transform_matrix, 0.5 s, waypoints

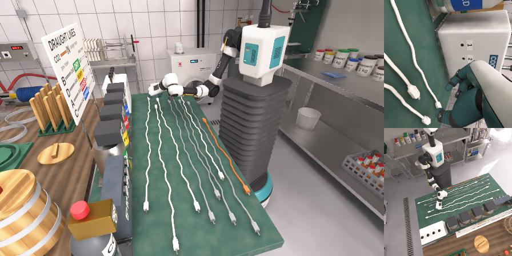R 456 -447 886, -29 -63 -72, 91 -41 -1, 21, tips 15 22 125, 16 71 125, 6 44 75, -10 41 66, -21 39 60. Base. Camera 996 664 1444, -51 -66 -56, -79 61 -1
matrix: 0.295 0.910 -0.291 0.456 0.658 -0.414 -0.629 -0.447 -0.693 -0.006 -0.721 0.886; gripper: 0.021; thumb: 0.015 0.022 0.125; index: 0.016 0.071 0.125; middle: 0.006 0.044 0.075; ring: -0.010 0.041 0.066; little: -0.021 0.039 0.060
base: 0.000 0.000 0.000

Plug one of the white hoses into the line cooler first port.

matrix: 0.296 0.911 -0.286 0.459 0.659 -0.412 -0.630 -0.446 -0.692 -0.002 -0.722 0.883; gripper: 0.000; thumb: 0.015 0.033 0.122; index: 0.016 0.061 0.123; middle: 0.006 0.044 0.073; ring: -0.010 0.041 0.065; little: -0.021 0.039 0.059
